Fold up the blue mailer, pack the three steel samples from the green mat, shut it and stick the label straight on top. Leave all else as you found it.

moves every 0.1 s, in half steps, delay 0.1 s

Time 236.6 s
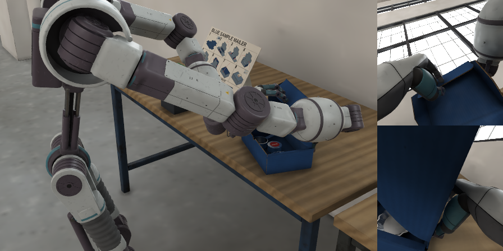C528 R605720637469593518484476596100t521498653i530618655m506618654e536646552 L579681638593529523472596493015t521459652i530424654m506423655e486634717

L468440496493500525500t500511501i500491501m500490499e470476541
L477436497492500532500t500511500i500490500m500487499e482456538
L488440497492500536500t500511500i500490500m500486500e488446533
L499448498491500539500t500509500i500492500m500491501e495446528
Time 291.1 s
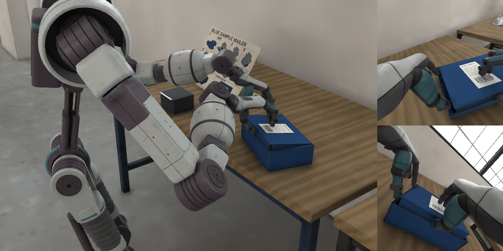C528 R564701637539591511588459524051t522521653i530593654m506593655e504681510 L566708673511591460404500473061t523498654i521387655m509446583e426680718

R515478504495500518500 Lt499501500i500498500m500500504
R515478504495500518500 Lm500500504
R515476504495500518500 Lm500500503
R517478504495500519500t501504500 Lm500500502
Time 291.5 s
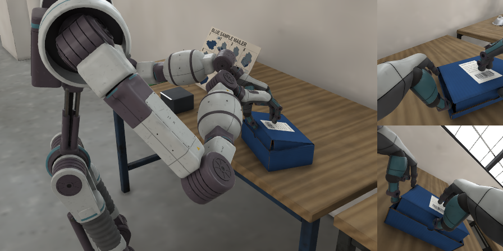C528 R566697638528596508592471526050t521522653i530593654m506593655e509677513 L567708673511591460404500473061t523498654i521387655m509446588e426680718

R517478504495502519500 Lm500500502
R517478504495500519500t501504501
R518478505495500518500 Lt498501500i500498500
R519478505495500518500e527478523 Lm500500501
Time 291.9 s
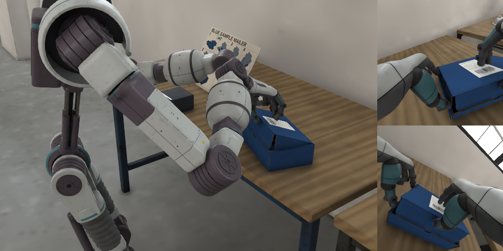C528 R568692638515599504595484527050t521523654i530593654m506593655e513674518 L567708673511591460404500473061t523498654i521387655m509446590e426680718

R519480505495500518500e527478523
R520480506495500519500t500504499e526478524
R520482506495500519500 Lt499499500i500501500
R522482506496500517500 Lt499498500i500502500m500500498
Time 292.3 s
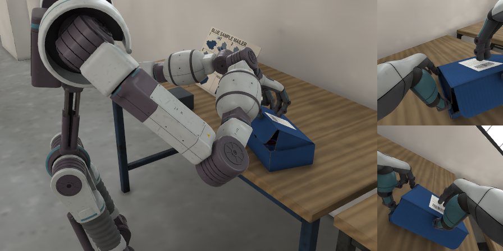C528 R570688639502600501596498527051t521522654i530593654m506593655e519670523 L567708673511591460404500473062t523498654i521386655m509446591e426680718

R522484506495502518500 Lm500500497
R522484506495502518500t502505499 Lt498498500i500501500m500500497
R522484506496500517500 Lt498499500i500501500
R518490505497500512500 Lt498500500
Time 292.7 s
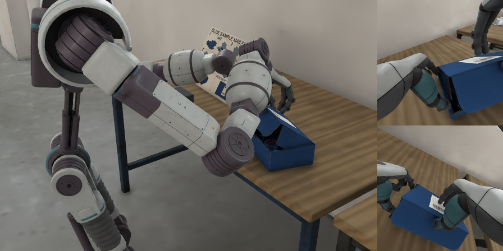C528 R573684640489599497596511526051t521522653i530593654m506593655e523666529 L567708673511591460404500473062t523499654i521386655m509446588e426680718

R511496504 Li500499500m500500501
hold
Lt499500500m500500502
hold
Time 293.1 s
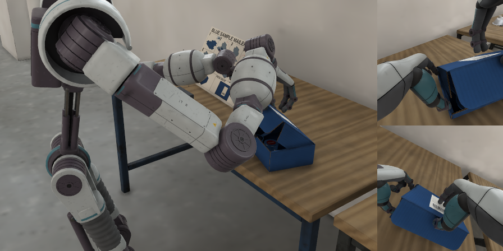C528 R575683640485599496595515526050t521522653i530593654m506593655e525664532 L567708673511591460404500473062t523498654i521385655m509446589e426680718

R510498502499500503500 Lt498501500
R518488505499500507500 Lm500500501
R527480508498500512500
R530480509497500512500t502505499 Lm500500501
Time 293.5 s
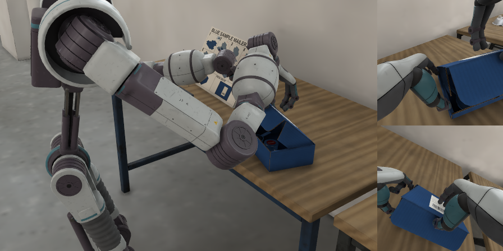C528 R576681640482598495595519526050t521523653i530593654m506593655e526663533 L567708673511591460404500473062t523498654i521385655m509446590e426680718

R530482509497500512500
R530484509497500512500
R533484510497502512500t502504500
R535484511496502511500
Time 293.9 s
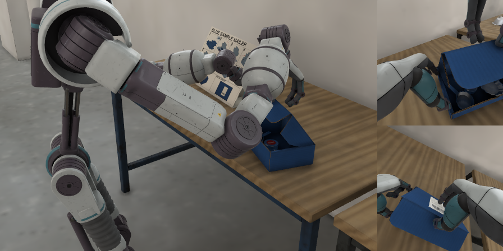C528 R582677642473596493592528526050t521523653i530593654m506593655e529658539 L567708673511591460404500473062t523498654i521385655m509446591e426680718

R535486511498500510500
R534488509498500510500
R533490510497500512500t502505500e523462523
R535490511496500511500e529450516
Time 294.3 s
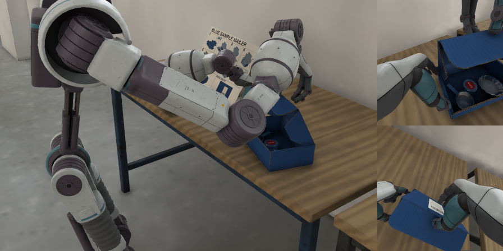C528 R588673644465593490590536525051t522522653i530593654m506593655e533653545 L567708673511591460404500473062t523498654i521385655m509446591e426680718

R537492510498500510500e529444511
R535494511498500510500e527442512
R535494511498500512500t499500500e526440515
R534494509497500512500t498497500e524442520 Lm500500499
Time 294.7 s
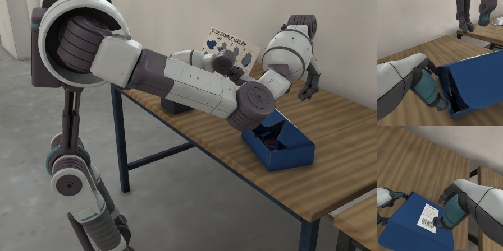C528 R594671646457590488586545524046t523527653i530593654m506593655e539641549 L567708673511591460404500473062t523499654i521386655m509446591e426680718

R536496508498502510500t498496500e520444522
R534498509498502510500e517446523 Li500499500
R527498506499500507500e512458519
R514500503 Lt499500500
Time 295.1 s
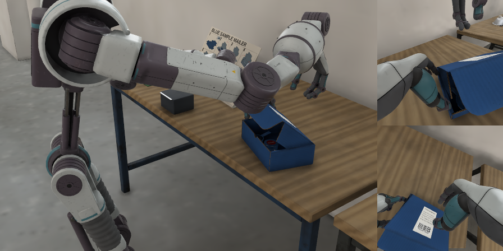C528 R601670648450585486582552522050t521523653i530593654m506593655e543629554 L567708673511591460404500473062t523499654i522386655m509446590e426680718

R504502500500500500500 Lt499499500i500501500m500500499
hold
R501500502 Lm500500498
R491498495503498492500t500496500i500504500m500503500
R472492481508496477500t500493500i500507500m500507500 Li500499500
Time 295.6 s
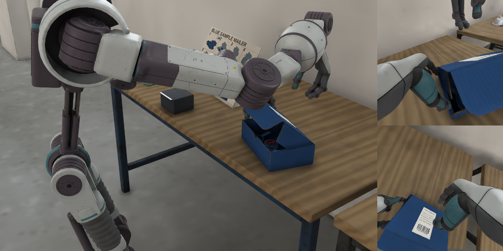C528 R602670648449585486582553522050t521523653i530593654m506593655e544626555 L567708673511591460404500473062t523499654i521386655m509446589e426680718

R455488467512496467500t500493500i500507500m500507500 Lt498500500m500500501
R447484462515494463500t500495500
R445486465513494464500 Lm500500502
R444486467513494464500e482524403
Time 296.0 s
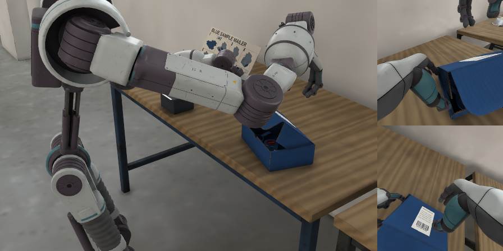C528 R594667643470595491590532529064t521516653i530600654m506601655e543633537 L567708673511591460404500473062t523499654i521386655m509446589e426680718

R444488467513494466500
R444490466513494466500 Lm500500501
R443496464512494467500
R445502465513492466500
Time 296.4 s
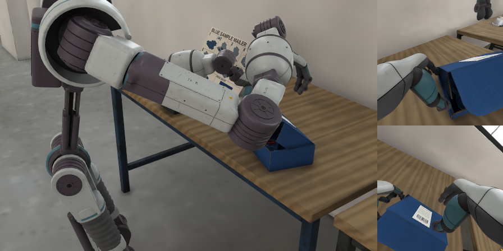C528 R583664636497600500594503534066t521515653i530601654m506601655e538639517 L567708673511591460404500473062t523499654i522386655m509446590e426680718

R446512467513492466500
R446520467513492466500e456530419
R446526467515492465500e450532419
R448536466516492467500e439538420 Lm500500499
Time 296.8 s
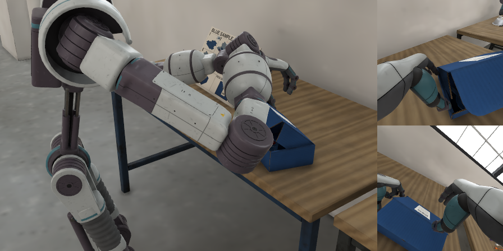C528 R572665629522597510589475538066t521515653i530601654m506601655e530645500 L567708673511591460404500473062t523499654i522386655m509446591e426680718

R448542466516492467500e431542421
R448546466518490466500e423542424
R446552467518490466500e417542425
R447554464518492466500e413540431 Lt498500500
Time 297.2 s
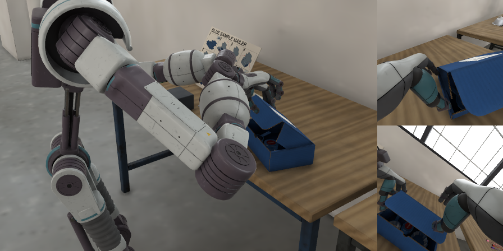C528 R562672622544586524577450539066t521515653i530601654m506601655e516653483 L567708673511591460404500473062t523499654i522386655m509446590e426680718

R456552469516492467500
R473554479515494469500
R498552490512496473500 Lt498499500i500501500
R520546500511498480500 Lm500500499
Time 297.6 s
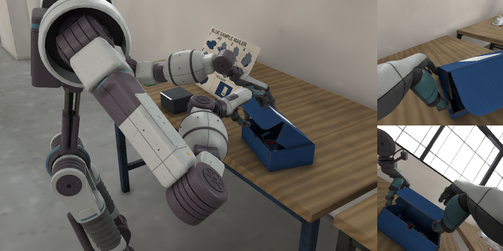C528 R553681616561570537561429535066t521515653i530601654m506601655e499661471 L567708673511591460404500473062t523498654i521385655m509446590e426680718

R538536507508500488500
R549524512e510506518 Lm500500499
R549510513 Lt499500500i500500501
R545494513498500501500 Li500499500
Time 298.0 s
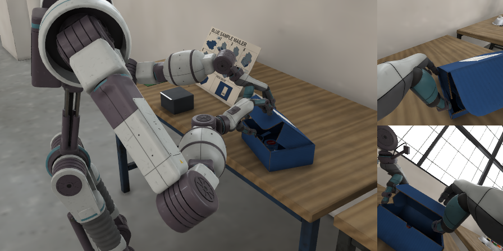C528 R559687618568561541553421531066t521515653i530601654m506601655e496665472 L567708673511591460404500473062t523499654i521386655m509446589e426680718

R535480511497500503500 Li500499500m500500501
R530462509496500506500 Lt498497500i500502500
R530454509494500511500e542466506 Lt498493500i500506500m500500498
R533452510491500515500e550458509 Li500507500m500500496
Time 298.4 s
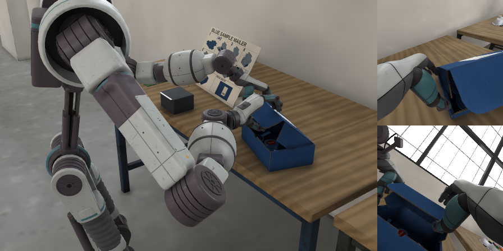C528 R567683620566563540554422533066t521515653i530601654m506601655e501663475 L567708673511591460404500473062t523499654i521386655m509446589e426680718

R536454513490500517500e554454514 Lt499494500i501505500
R541456513488500518500 Lt499497500i500503500m500500496
R543458514487500521500 Lt499498500i500501500
R544458516487500521500 Lt499499500i500500501m500499499
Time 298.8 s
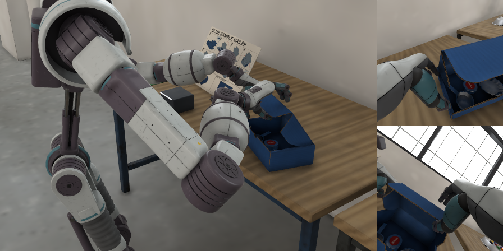C528 R573674622559573535563432538066t521514653i530601654m506601655e511654477 L567708673511591461404500473061t523498653i522387655m509446585e426680718

R547462517487500521500 Lt499500500i500499500m500500502
R548468516489500520500e551444528 Lm500500503
R550470515489500520500e550444529 Lt499501500i500498500m500500504
R550474515489500520500 Lm500500503
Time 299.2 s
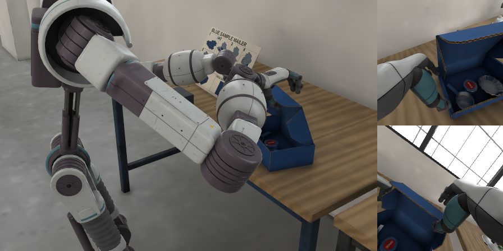C528 R582666625547584528572445543066t521514653i530601654m506601655e522643483 L567708673511591461404500473061t523498653i522387655m509446585e426680718

R548478516488500518500 Lm500500503
R548478514490500517500t501501501
R536482513493500514500 Lm500500502
hold
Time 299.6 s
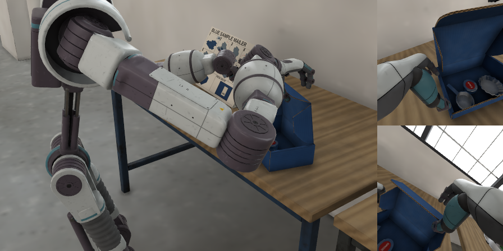C528 R591661628535591521578459547067t521514653i530601654m506601655e531634490 L567708673511591461404500473061t523498653i522387655m509446589e426680718

R505500502 Li500497499
R502502499500500500500 Lm500500501
Rt500501499
Lt499502500
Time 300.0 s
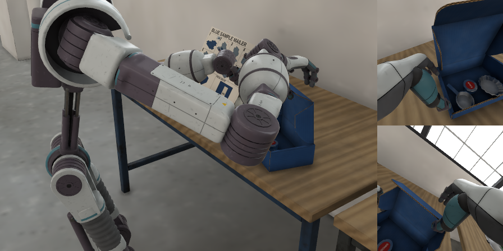C528 R593660629532593520579462548066t522515654i530601654m506601655e532632492 L567708673511591460404500473061t523498653i522387655m509446591e426680718

Rt499501499
hold
R502504499t499500500
hold
hold
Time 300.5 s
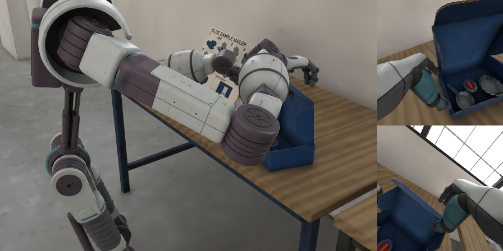C528 R593660629532592520579462548065t522516653i530601654m506601655e532632492 L567708673511591460404500473061t523498654i522387655m509446591e426680718

Rt499500500
hold
L499508498
Rt500499500 L493490505t498505500i499495500m500500501
L488470512502500499500t499509500i500494501
L476456510506504499500t499511499i500489499m500500502
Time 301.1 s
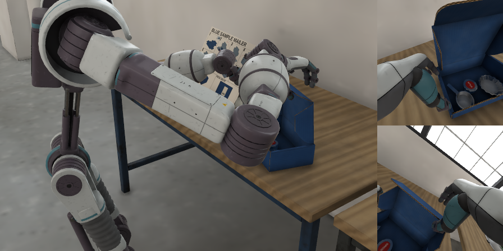C528 R594661629532593520579462548066t521515653i530601654m506601655e532632492 L566708674510591461404500474065t522500654i521384655m509446591e426680718

R498500501 L461460500510510502500t500509499i501491499
L440472482517518504500i500494499
L426480471524522505500
L429486463526526504500
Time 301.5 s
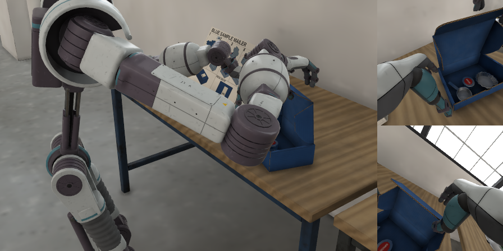C528 R594661629532592520579462548066t521514653i530601654m506601655e532632492 L558700674508594467402501480082t521512652i522373654m509446593e422675724

Rt500501501 L442490462523528503500
L464496463522530501500
L484498463519532498500
L505500465516534497500
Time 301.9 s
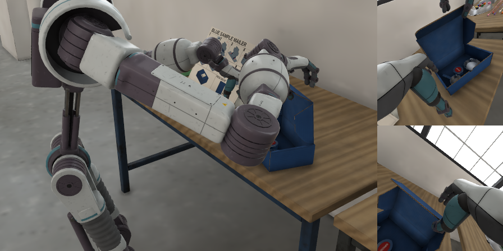C528 R593660629533592520579462548066t521514654i530601654m506601655e532632492 L546697667502599484400502500083t522512652i522372653m509446593e420671729

L516502467515534495500
L522502466513534494500
Rt501501499 L522504466513534494500
L523502468513536494500
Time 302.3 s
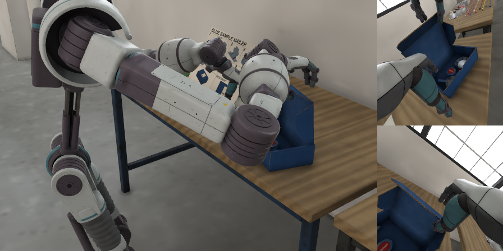C528 R594661629532593520579462548066t521515654i530601654m506601655e532632492 L548697660503600495403504524083t522512652i522372653m509446593e426669729

L523502468515534494500
L523502468515534494500
L522504466515534494500
L522504466513534494500
